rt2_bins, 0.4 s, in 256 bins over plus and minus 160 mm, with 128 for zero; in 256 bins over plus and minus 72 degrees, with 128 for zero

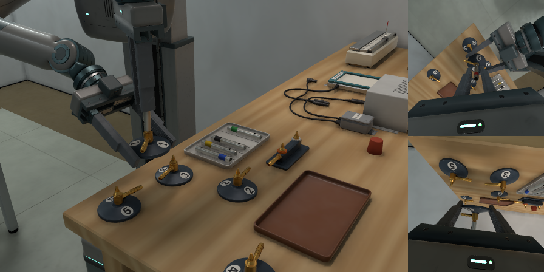R 508 455 99, 15 85 -50, -98 17 0, 79. L 510 450 196, 0 0 -100, -58 -81 0, 26. Camera 1003 866 446, -76 -46 -45, -51 86 -1

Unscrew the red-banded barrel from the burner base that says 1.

0 128 128 128 128 128 128 117 128 128 128 128 128 84 203
